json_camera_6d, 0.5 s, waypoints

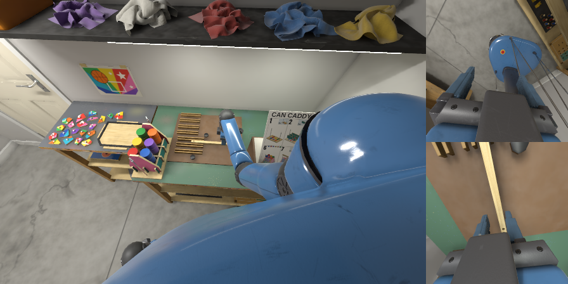R 69 -10 972, 0 54 84, 10 -84 53, 36. L -261 494 701, 0 53 85, 86 -43 27, 94. Base. Head -28 58. Camera 1741, 0 -53 -85
{"right": {"position": [0.069, -0.010, 0.972], "rotation": [-0.995, -0.085, 0.054, 0.100, -0.839, 0.534], "gripper": 0.036}, "left": {"position": [-0.261, 0.494, 0.701], "rotation": [-0.511, -0.728, 0.457, 0.860, -0.433, 0.271], "gripper": 0.094}, "base": [0.000, 0.000, 0.000], "head": [-0.487, 1.012]}

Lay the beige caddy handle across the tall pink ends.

{"right": {"position": [0.077, -0.004, 0.990], "rotation": [-0.995, -0.079, 0.053, 0.095, -0.842, 0.530], "gripper": 0.036}, "left": {"position": [-0.261, 0.494, 0.701], "rotation": [-0.511, -0.728, 0.457, 0.860, -0.433, 0.272], "gripper": 0.094}, "base": [0.000, 0.000, 0.000], "head": [-0.489, 1.011]}
